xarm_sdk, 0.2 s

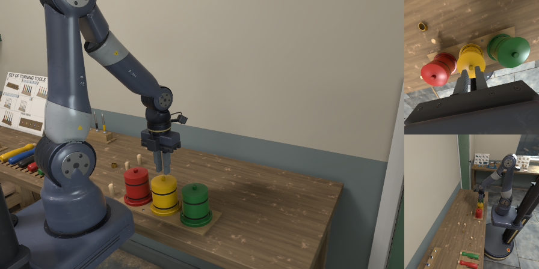R 322 -77 948, 0 1 -100, 0 -100 -1, 19. Base. Camera -388 -658 1432, 79 49 -38, 51 -86 -4
arm.set_servo_cartesian([321.7, -76.6, 947.7, -179.6, 0.2, -0.2])
arm.set_gripper_position(144)
base.move(0.0, 0.0, 0.0)

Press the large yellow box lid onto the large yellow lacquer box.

arm.set_servo_cartesian([322.2, -76.2, 993.9, -179.6, 0.2, -0.2])
arm.set_gripper_position(453)
base.move(0.0, 0.1, 0.0)
